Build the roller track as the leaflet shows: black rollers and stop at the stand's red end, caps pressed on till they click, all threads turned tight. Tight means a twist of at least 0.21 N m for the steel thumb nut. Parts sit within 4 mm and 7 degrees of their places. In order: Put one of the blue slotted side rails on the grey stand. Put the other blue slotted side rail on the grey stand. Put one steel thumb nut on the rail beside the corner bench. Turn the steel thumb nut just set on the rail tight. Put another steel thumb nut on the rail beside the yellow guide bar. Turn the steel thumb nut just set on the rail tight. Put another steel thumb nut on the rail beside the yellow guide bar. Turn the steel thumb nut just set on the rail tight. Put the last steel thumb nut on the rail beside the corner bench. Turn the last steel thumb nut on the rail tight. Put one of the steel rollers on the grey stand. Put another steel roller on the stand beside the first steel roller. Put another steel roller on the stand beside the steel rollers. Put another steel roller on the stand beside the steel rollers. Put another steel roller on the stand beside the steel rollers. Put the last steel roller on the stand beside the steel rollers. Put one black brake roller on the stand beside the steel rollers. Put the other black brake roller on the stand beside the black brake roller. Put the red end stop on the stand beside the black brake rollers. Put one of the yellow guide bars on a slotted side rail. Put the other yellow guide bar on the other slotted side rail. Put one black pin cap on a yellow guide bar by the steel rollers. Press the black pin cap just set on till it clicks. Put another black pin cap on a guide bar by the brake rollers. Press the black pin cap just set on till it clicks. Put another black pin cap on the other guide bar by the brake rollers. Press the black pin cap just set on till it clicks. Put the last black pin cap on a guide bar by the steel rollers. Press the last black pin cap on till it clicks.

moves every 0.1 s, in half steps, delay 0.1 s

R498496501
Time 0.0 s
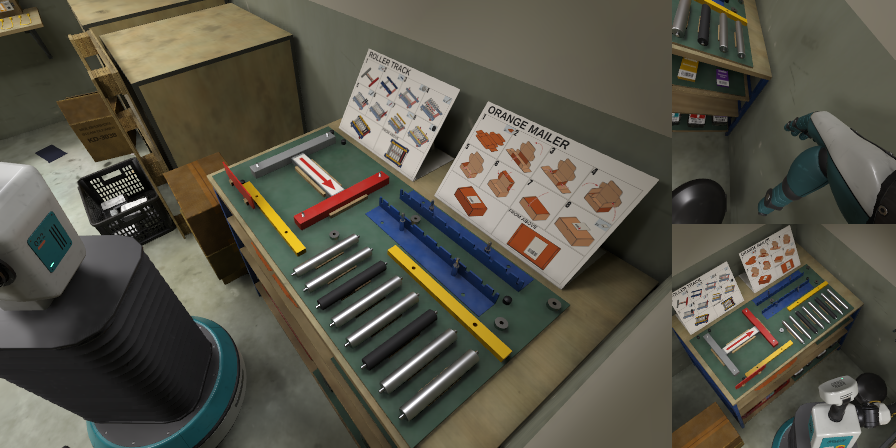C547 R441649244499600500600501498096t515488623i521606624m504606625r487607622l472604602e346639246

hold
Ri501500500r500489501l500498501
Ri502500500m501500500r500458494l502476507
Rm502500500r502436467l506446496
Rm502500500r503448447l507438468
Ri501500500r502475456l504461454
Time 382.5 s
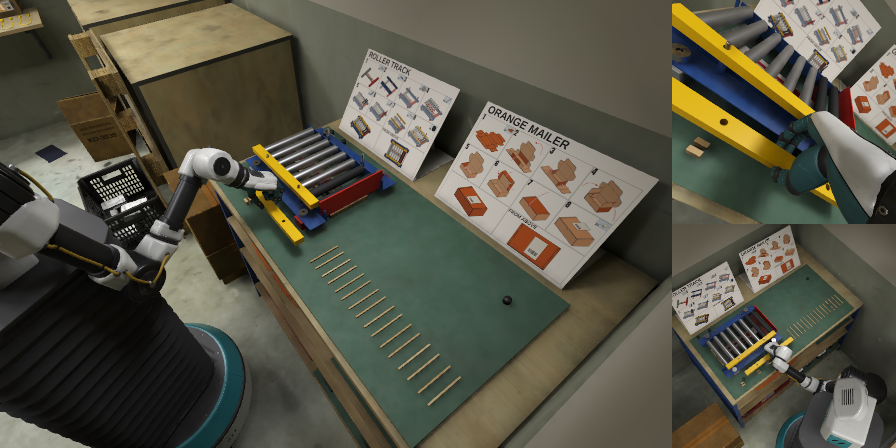C547 R440668434500600500582500557022t515528624i524565625m506565625r491540561l479540555e375658365

R560418483500510500500
R585442476500516502500
R597456472500518500500t504531488m499485494r499501498l500501498
R602466469500520500500
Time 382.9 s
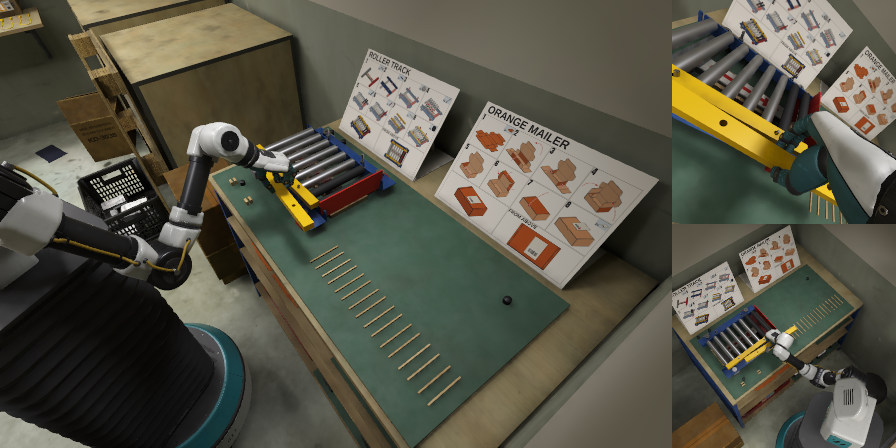C547 R454653430500600500587500549022t515528624i523565626m506565625r491540558l479540553e392653368

R600474469500520500500
R602482471500520498500
R602490471500518498500i498483494r500502499l500501499
R606498468500520498500
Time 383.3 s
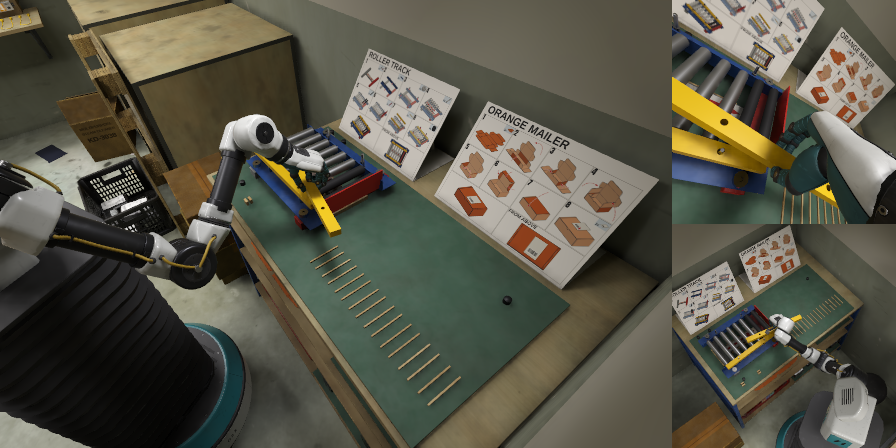C547 R477649424500600499593500536022t515528624i523565626m506565625r490541557l479541551e411644361

R600504469500520498500
R587510474502516498500
R567512479502512498500
R536506487
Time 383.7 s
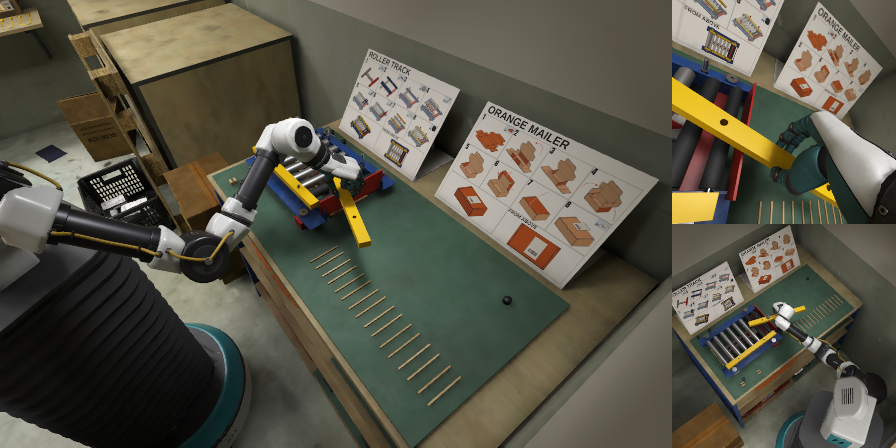C547 R498651418500600500597501523022t515528624i524565626m506565625r490542556l478542551e422636359

R508500497500502498500
R496494501
hold
B500500501
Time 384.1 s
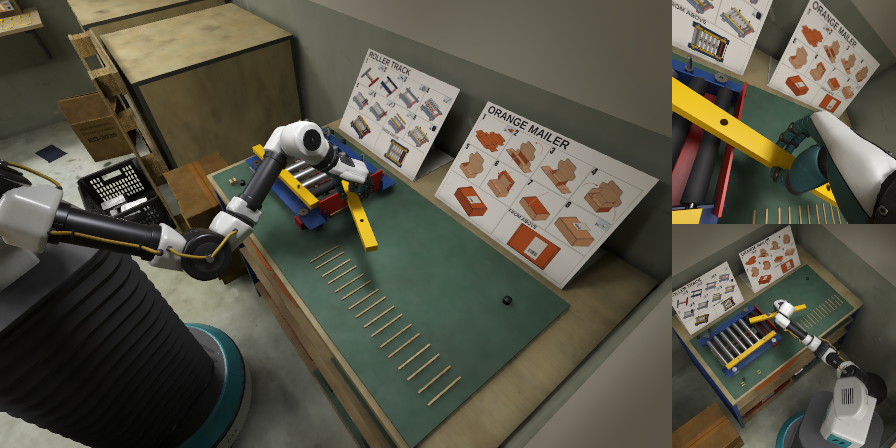C547 R501652417500600500598500521022t515528624i524565626m506565625r490542556l478542551e423634360

B503496509
B509489523
B515481539
B520475552
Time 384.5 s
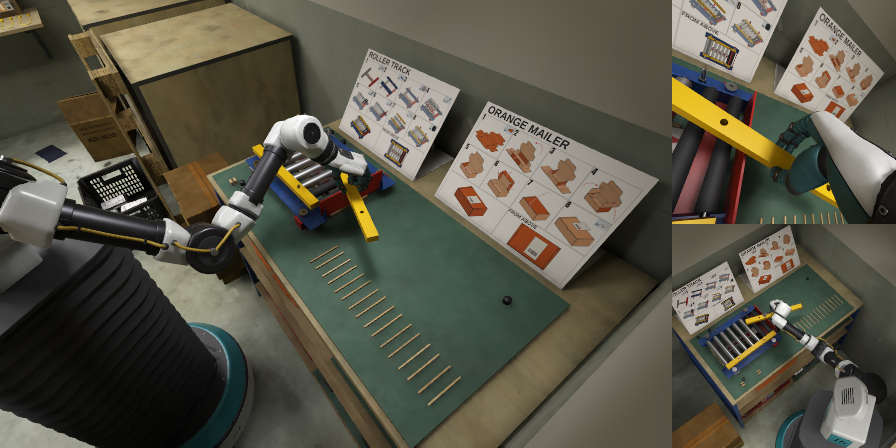C547 R501651426501600500597499526022t515528624i524565626m506565625r490542556l478542551e426634364

B524471562
B526470567
B526470567
B524472563
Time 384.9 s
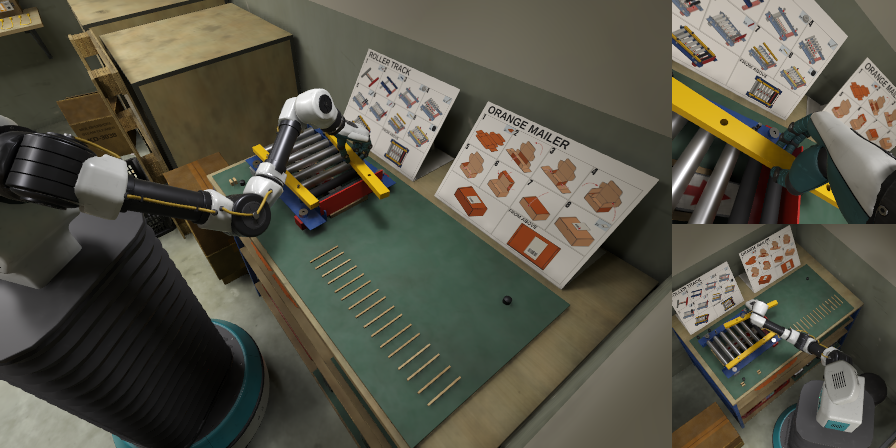C547 R503653463500600500590500544022t515528624i524565626m506565625r490542556l478542551e439634386

B520476554
B515482541
B510488525
B504495510
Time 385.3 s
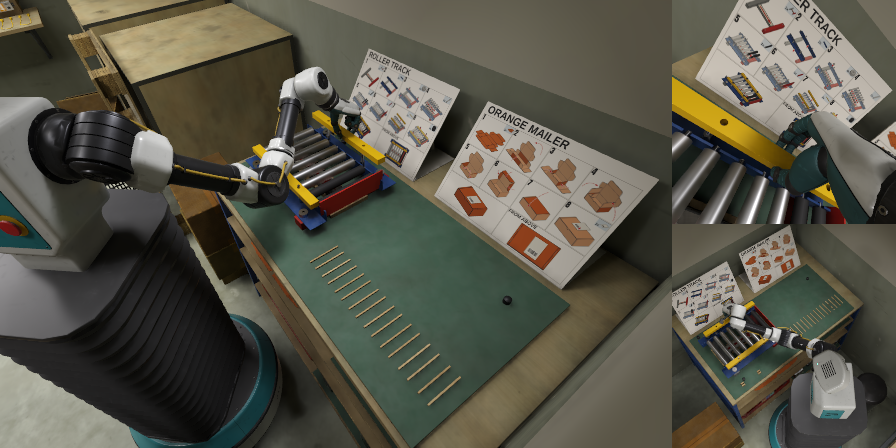C547 R497653493500600499582500557022t515528624i524565626m506565625r490542556l478542551e446634408

hold
hold
hold
hold
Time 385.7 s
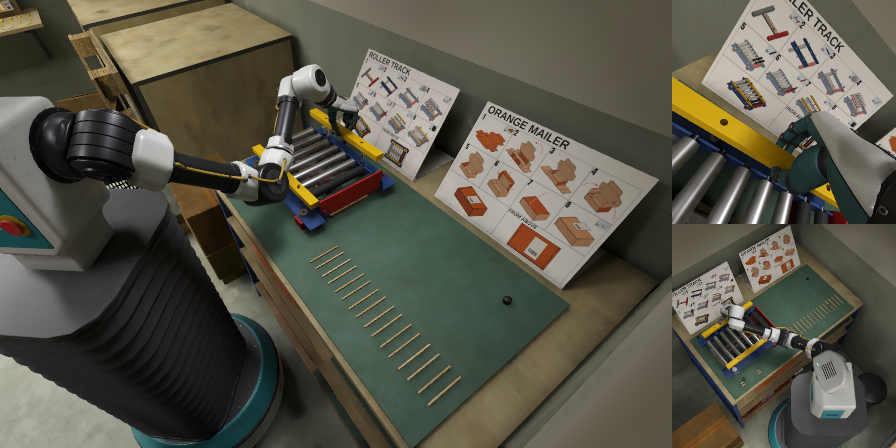C547 R496652493501600500582500557022t515528624i524565626m506565625r490542556l478542551e447635410

hold
hold
hold
hold
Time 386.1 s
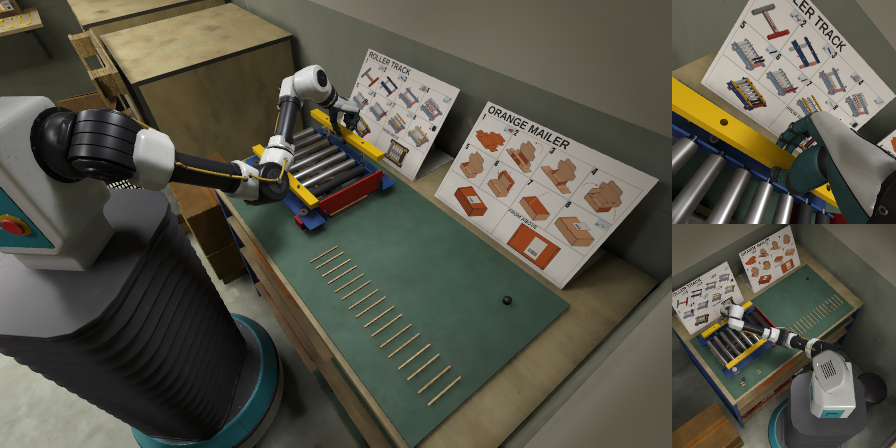C547 R497652494500600500582500557022t515528624i524565626m506565625r490542556l478542551e447634411

hold
R498496498
R497508497502500500500
R497518497504500501500
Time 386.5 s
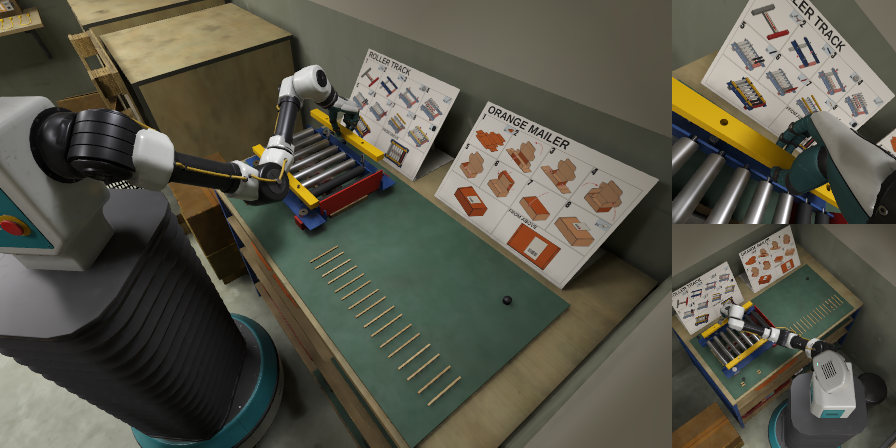C547 R497653494500600500582500557022t515528624i524565626m506565625r490542556l478542551e447634411

R497512497
hold
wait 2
R496496499
R496498499
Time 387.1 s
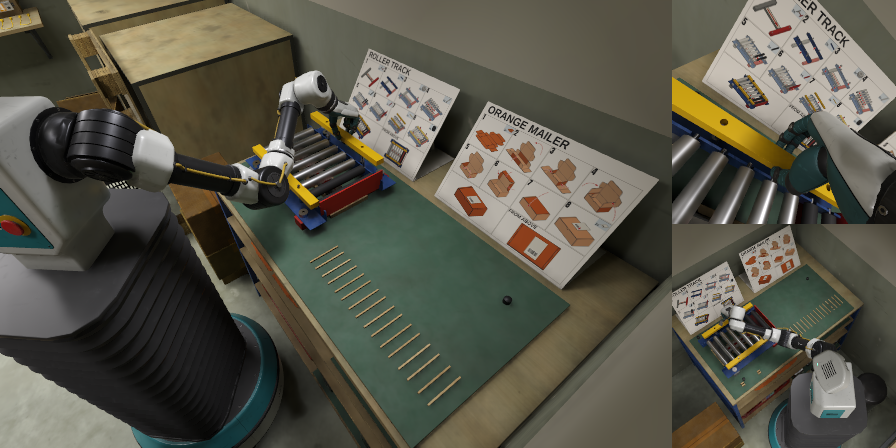C547 R497655494500600501582499557022t515528624i524565626m506565625r490542556l478542551e447636409

R496500499
R497502497
R498502498
R498504498
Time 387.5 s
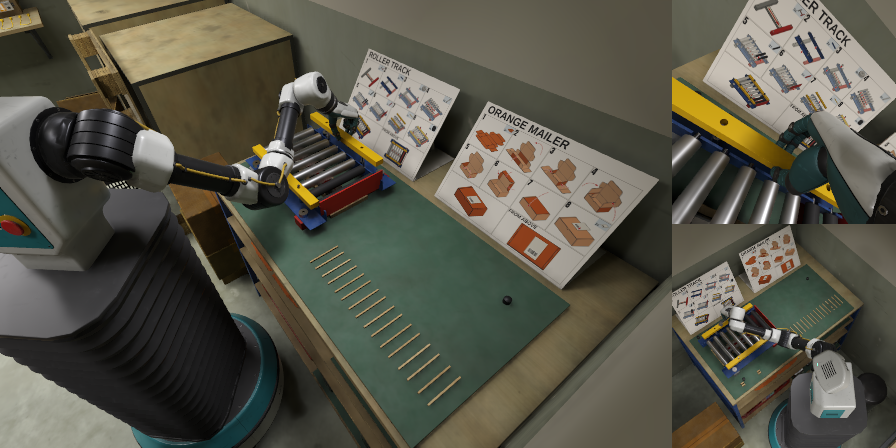C547 R496656494500600501582499557022t515528624i524565626m506565625r490542556l478542551e447636409

R498504500
R496506499
R497506497
R498508498
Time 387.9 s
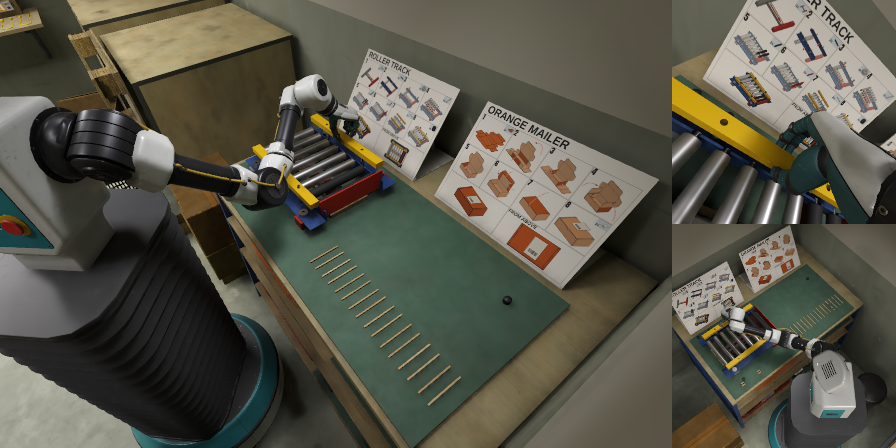C547 R496658494500600501582499557022t515528624i524565626m506565625r490542556l478542551e446636409

R498506498
R496506499
R496506499
R498506498
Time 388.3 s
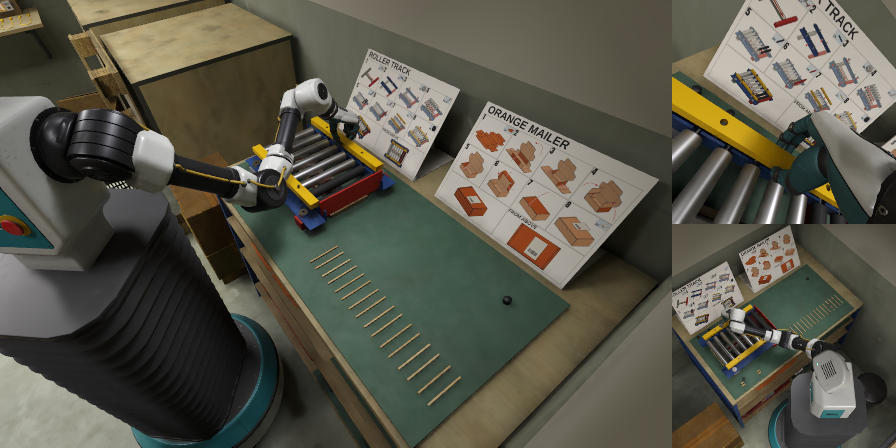C547 R496661494500600501582499557022t515528624i524565626m506565625r490542556l478542551e446637408

R498506498
R498506498
R498504498
R498500498t503530488
